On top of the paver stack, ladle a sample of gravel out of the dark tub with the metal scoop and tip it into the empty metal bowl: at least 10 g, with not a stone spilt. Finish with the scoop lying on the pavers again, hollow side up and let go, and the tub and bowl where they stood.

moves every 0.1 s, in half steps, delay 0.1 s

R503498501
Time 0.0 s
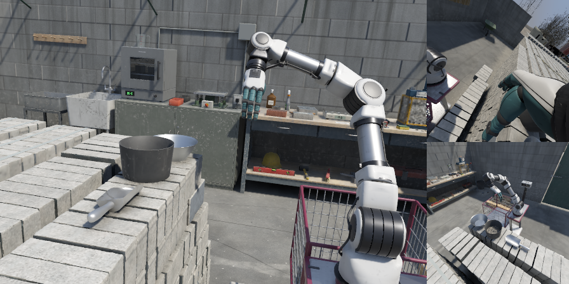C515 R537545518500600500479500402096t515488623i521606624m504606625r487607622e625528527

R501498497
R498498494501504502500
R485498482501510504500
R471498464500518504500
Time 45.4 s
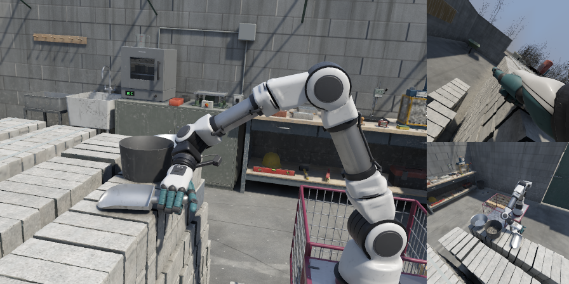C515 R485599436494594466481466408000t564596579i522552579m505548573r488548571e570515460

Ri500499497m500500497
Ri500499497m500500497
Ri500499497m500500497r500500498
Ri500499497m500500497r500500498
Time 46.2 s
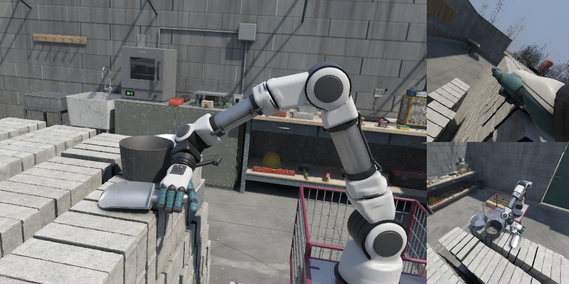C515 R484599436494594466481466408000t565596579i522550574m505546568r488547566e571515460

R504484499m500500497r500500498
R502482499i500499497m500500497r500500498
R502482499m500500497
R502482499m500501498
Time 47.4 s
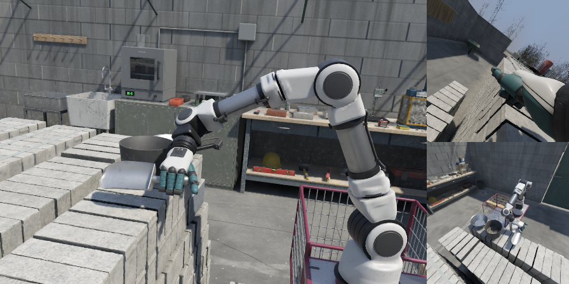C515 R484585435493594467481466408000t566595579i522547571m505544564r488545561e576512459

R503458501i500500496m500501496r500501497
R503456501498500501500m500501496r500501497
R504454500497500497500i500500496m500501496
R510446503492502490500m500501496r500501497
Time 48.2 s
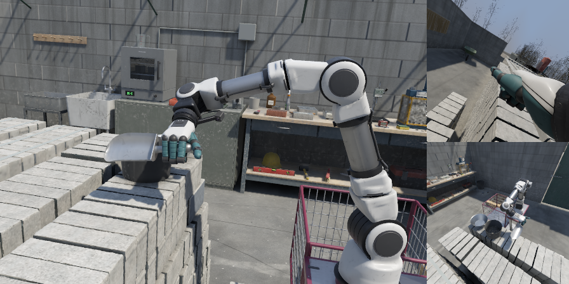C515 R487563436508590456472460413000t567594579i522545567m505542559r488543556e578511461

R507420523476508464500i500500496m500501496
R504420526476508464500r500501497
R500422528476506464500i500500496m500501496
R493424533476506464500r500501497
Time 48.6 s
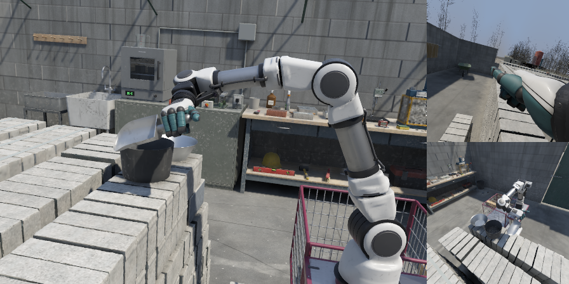C515 R488549439524578443458455421000t567594579i522544566m505541558r488542554e574513464

R490424534476508464500i500500496m500502496
R485426538476508464500r499501498
R483430539476510466500i500500496r500501498
R476436537476512466500r500502498
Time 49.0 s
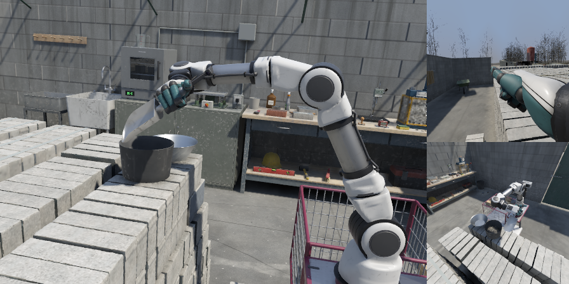C515 R486534446539559430443456431000t568594579i522543565m506540556r488541551e567517469

R475442531479514467500i500501496r500502498
R471450526479518467500i500501496r500502498
R471454520481522469500r500502498
R469462519481526469500r499502498
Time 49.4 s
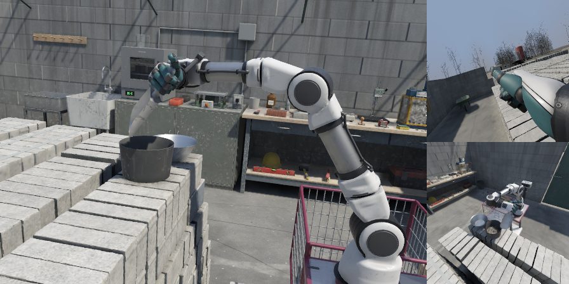C515 R480522451542539418426462445000t568594579i522542564m506540555r488541550e565519472

R465466520484526470500t496502501i500501496r499502498
R464472524484526470500
R463474527484526470500r500502498
R461478532484528470500i500501496r500502498
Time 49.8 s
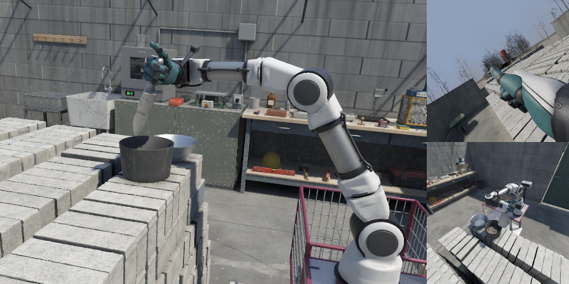C515 R472515455533520408411475463000t569593579i522542563m506540554r488541549e565519473

R460482535484528470500
R461486539484526470500r500502498
R461488543484526470500
R462494545484526470500
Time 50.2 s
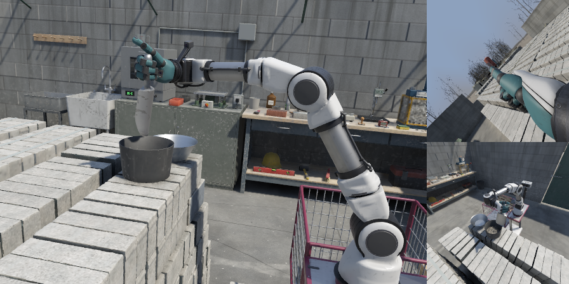C515 R462512462517503402402493482000t570593580i522542563m506540554r488541548e565519474

R463500549484526470500
R464504552484526470500
R465508554484526470500
R468512555484526470500
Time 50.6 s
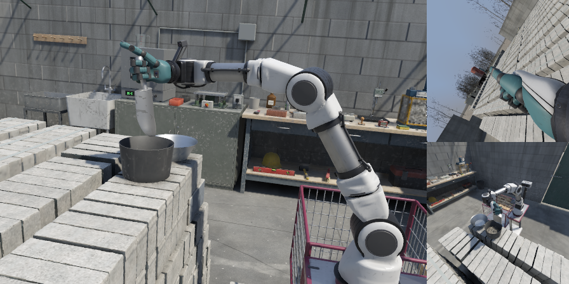C515 R453512471499490401401513500000t570593580i522542563m506540554r488541547e565519475

R470514556485526472500
R477514552488522475500
R484512543490518480500
R490508530492512486500
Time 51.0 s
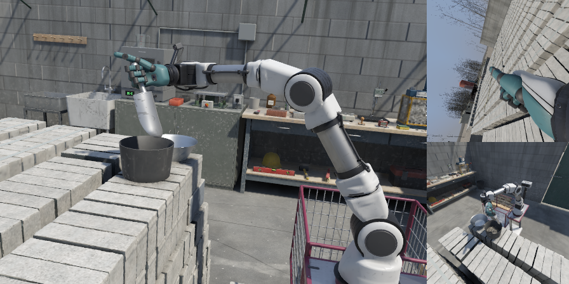C515 R446516483478482404407534514000t570593580i522542563m506540554r488541547e565520476

R496504517497506493500
R501500508500502496500
R503496503
hold
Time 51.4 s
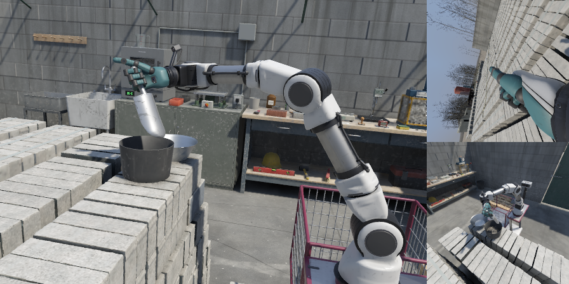C515 R445517485475481405409538517000t570593580i522542563m506540554r488541547e565520477

hold
R503504501
R503512503499498498500
R501530502497496497500
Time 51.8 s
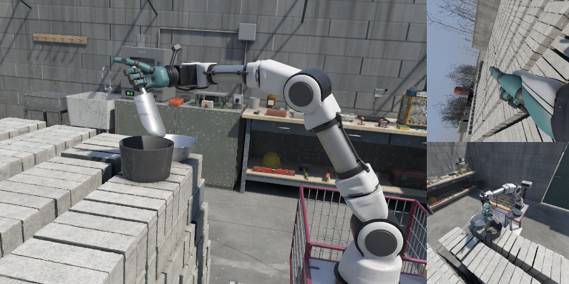C515 R445518485475481405409538516000t570593580i522542563m506540554r488541547e564520477

R500546504497492497500
R497560503497490497500
R498562505497490497500
R497556503497492497500
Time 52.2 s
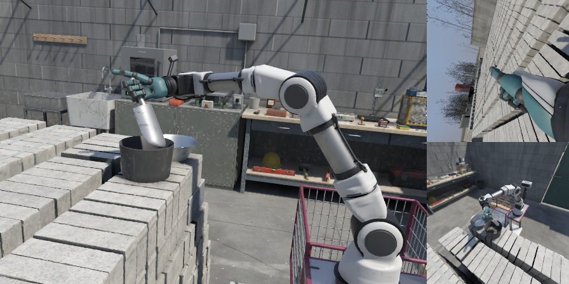C515 R444528485480479404409541511000t570593580i522542563m506540554r488541547e560523479

R499548503497494499500
R506532500501496504500
R514518497506498510500
R525504492508500516500
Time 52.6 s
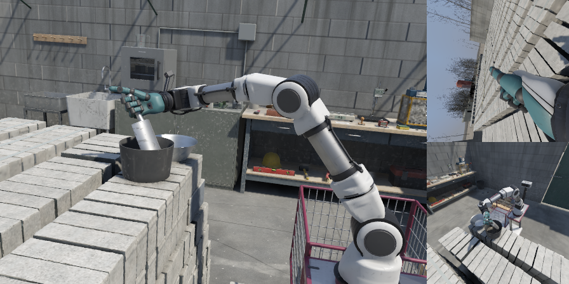C515 R444537485484479404408539507000t570593580i522542563m506540554r488541547e558525480

R531498490511500522500
R536496488511500524500
R538496487512500525500
R534498489509500524500
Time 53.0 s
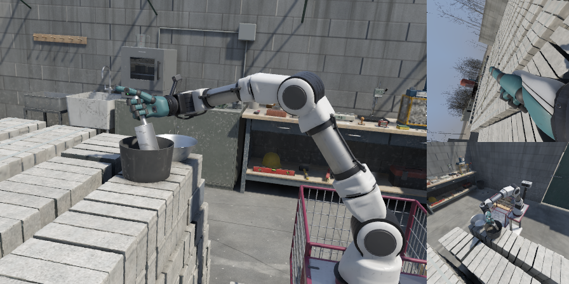C515 R450538483486483402404525509000t570593580i522542563m506540554r488541547e563521478

R527500492509498522500i500501496
R518502495508498516500
R508498499506500510500
R501496504503500507500
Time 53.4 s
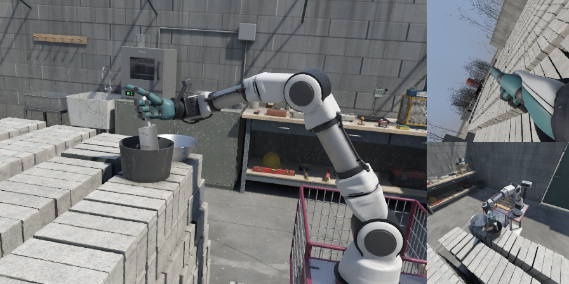C515 R454539481488488401401510510000t569593580i522541563m506539554r488541547e565520477

R498496505503500507500
R496498506503500507500
R498498505503500507500
R498498505503500507500
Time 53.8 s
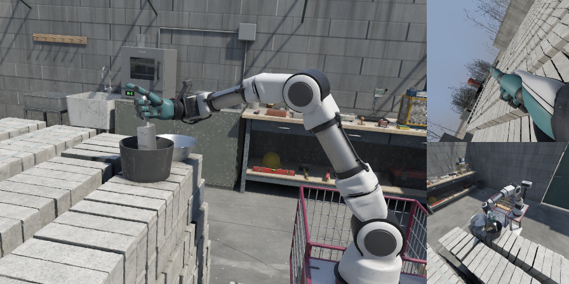C515 R453539481489489401401506511000t569593580i522541563m506539554r488541547e564521478

R498498505503500507500
R498498505503498507500
R498498505503498507500
R495498504504500509500
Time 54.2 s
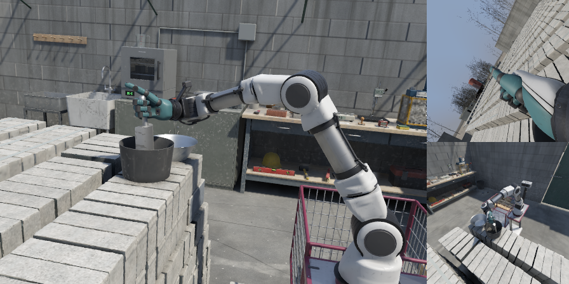C515 R452539482490490401401502510000t569593580i522541563m506539554r488541547e562522479

R497498503504500509500
R497498503504500509500
R500498504504500509500
R507496502505498513500
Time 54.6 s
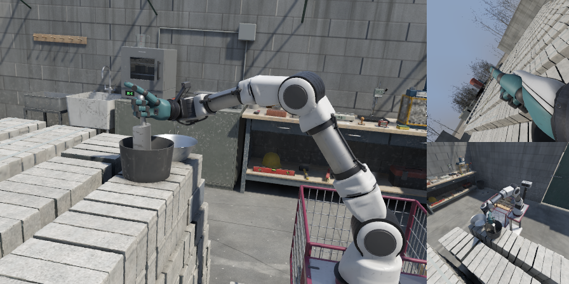C515 R451539482489492401401497511000t569593580i522541563m506539554r488540547e561523479

R518494497508498521500
R536494488511498528500
R550498481514500535500
R558500478515500539500e520484484
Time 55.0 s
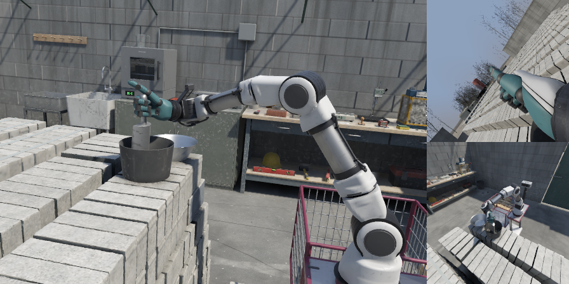C515 R456539480491497401402483510000t569593580i522541563m506539554r488541547e564520478

R558504478517498538500
R558506478517498538500
R559508480517498538500
R552506480516498537500
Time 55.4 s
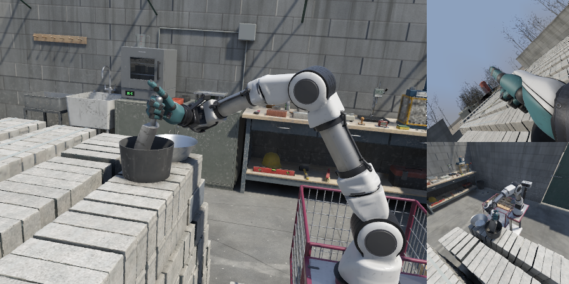C515 R467542475490505401410457507000t569593580i522541563m506539554r488541547e569517475

R547504482516498535500
R540498487514498531500
R532490490513498529500
R529484491512498525500
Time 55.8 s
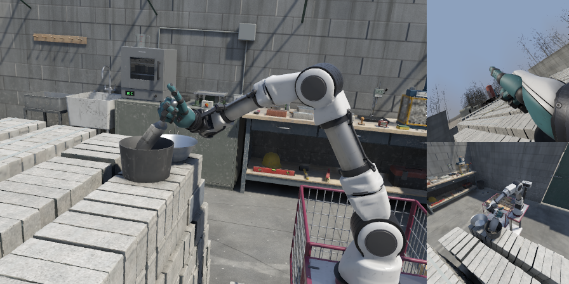C515 R475543472488513402422437501000t569593580i522541563m506539554r488541547e572516474

R527478492509500522500
R526466494506500517500
R523454493504500509500
R519448495
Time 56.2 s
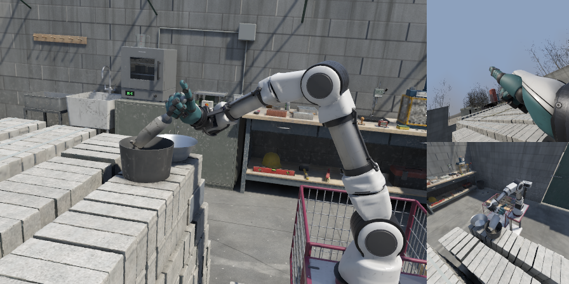C515 R480537469486517402432427497000t569593580i522541563m506539554r488541547e576513473

R518448495501500502500
R515460499
R511474500
R505486502
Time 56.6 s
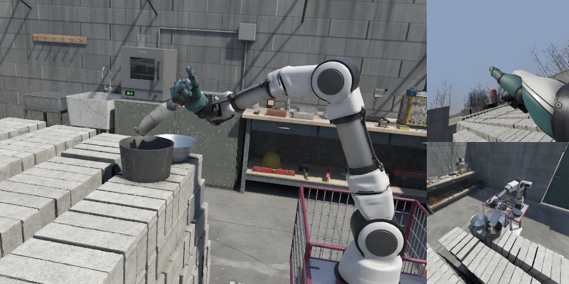C515 R483529468486517402433426497000t569593580i522541563m506539554r488541547e581511471

hold
hold
hold
hold
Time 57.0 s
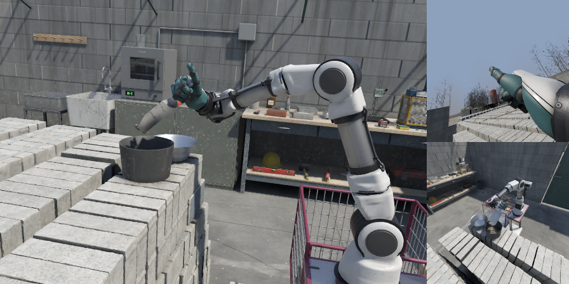C515 R483529468486517402432426497000t569593580i522541563m506539554r488541547e581511471

hold
R503498503
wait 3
R505496509
R508498516501504502500
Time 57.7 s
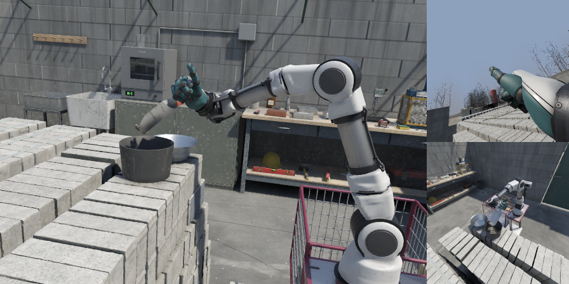C515 R483529468486517402432426497000t569593580i522541563m506539554r488541547e581511471

R510498532500510500500
R513498544500514500500
R515500556500516500500
R515500561500518500500
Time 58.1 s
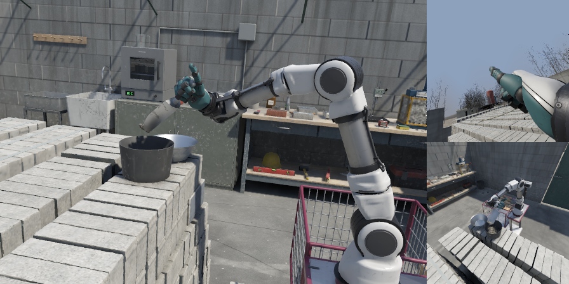C515 R484530475479517404432426502000t569593580i522541563m506539554r488541547e583511472

R514500565502518499500
R516500564501518497500
R514502563499518498500
R514500565500518500500
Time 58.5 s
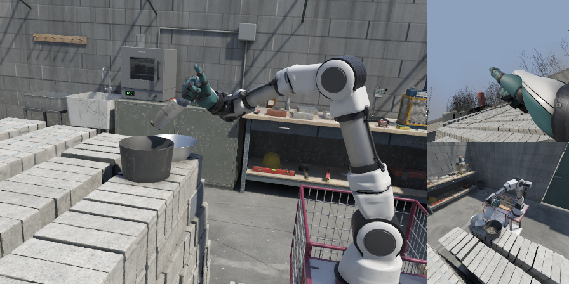C515 R486530488467517407432427511000t569593580i522541563m506539554r488541547e585510474

R512500564500518500500
R513502566499518498500
R507506557496514495500
R501512547493510492500
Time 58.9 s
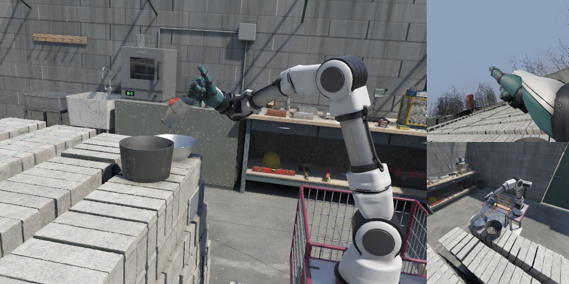C515 R488531501456516412433428520000t569593580i522541563m506539554r488541547e585511477

R493520537489506487500
R487528527485504482500
R483530522482502481500
R481524522480500482500
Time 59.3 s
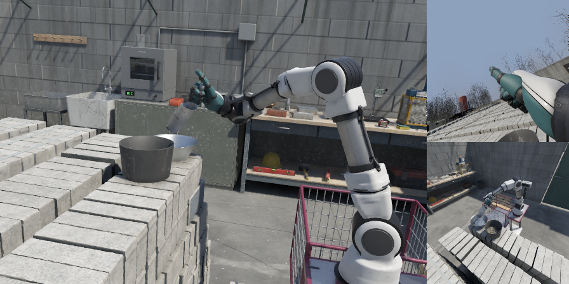C515 R485537508454512412426440530000t569593580i522541563m506539554r488541547e581512479

R475514529479500478500
R469504536477500474500
R468494538475500473500
R463492542472502472500
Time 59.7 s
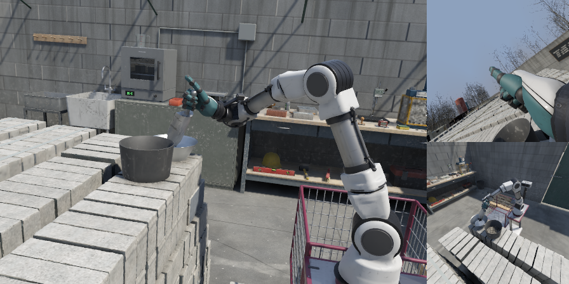C515 R479539514456506410418456537000t569593580i522541563m506539554r488541547e577515482

R459494544471502470500
R460498546471500470500
R458500546471500470500
R458500546472502472500
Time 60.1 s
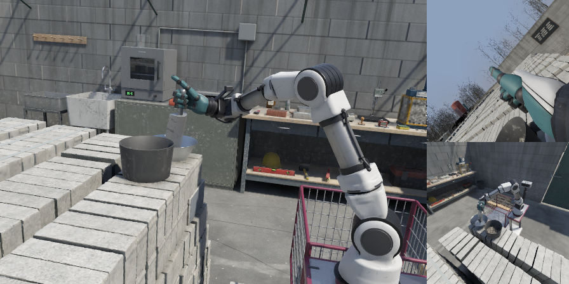C515 R470539522456496410412482544000t569593580i522541563m506539553r488541547e571519486

R458498546472502472500
R458498546471502470500
R458502546471502470500
R458504546471502470500
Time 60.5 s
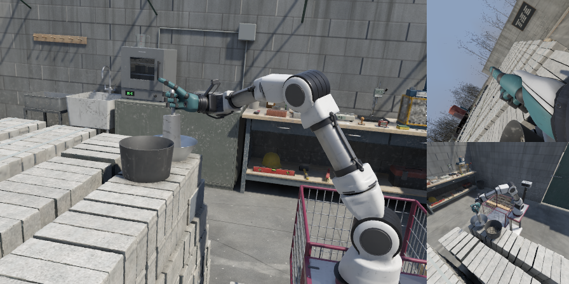C515 R461539532454488412411510545000t569593580i522541562m506539553r488541547e565524491

R459508548471500470500
R456508547471500470500
R458514546471502470500
R459516544471502470500
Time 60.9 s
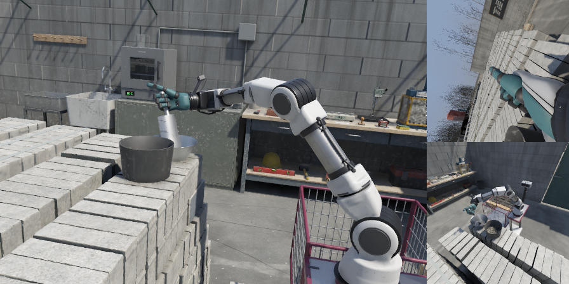C515 R450541542450479416417540539000t569593580i522541562m506539553r488541547e558532499

R463520542470502471500
R463524542470500471500
R466528539471500470500
R469532536472500472500
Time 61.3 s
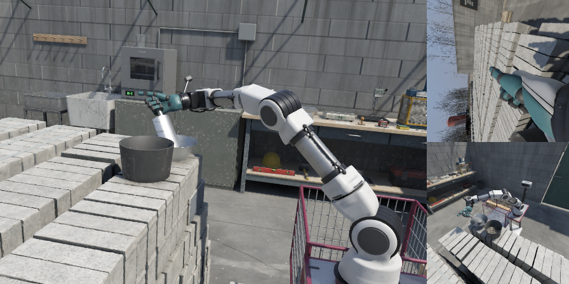C515 R442546551445473421428563528000t569593580i522541562m506539553r488541547e551543507

R477530528475502475500
R483524522479502480500
hold
R503496503497500499500
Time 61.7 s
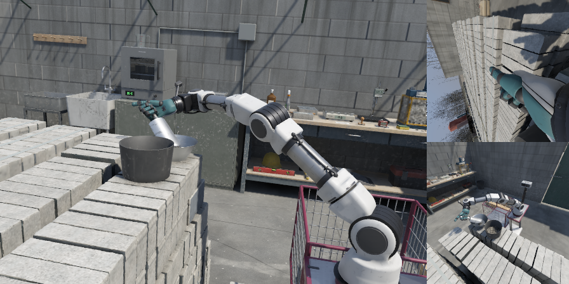C515 R437552555441470425438576519000t570593580i522541562m506539553r488541547e548552513

R516468487511500511500
R529448474523500521500
R544430459534500532500
R554426451539500539500
